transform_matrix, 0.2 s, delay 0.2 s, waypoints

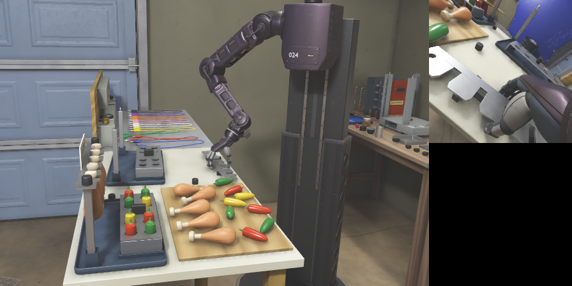R 189 -281 13, 7 8 -99, 75 -66 0, 55, tips 13 5 104, 18 73 105, 4 73 105, -11 73 102, -23 71 92. Base. Camera 1515 524 535, -82 -51 -27, -54 84 2
matrix: 0.658 0.750 0.072 0.189 0.746 -0.662 0.077 -0.281 0.106 0.003 -0.994 0.013; gripper: 0.055; thumb: 0.013 0.005 0.104; index: 0.018 0.073 0.105; middle: 0.004 0.073 0.105; ring: -0.011 0.073 0.102; little: -0.023 0.071 0.092
base: 0.000 0.000 0.000

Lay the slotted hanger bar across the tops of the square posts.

matrix: 0.653 0.754 0.070 0.189 0.750 -0.657 0.076 -0.281 0.103 0.003 -0.995 0.013; gripper: 0.043; thumb: 0.013 0.010 0.104; index: 0.018 0.065 0.105; middle: 0.004 0.066 0.105; ring: -0.010 0.066 0.102; little: -0.023 0.067 0.092
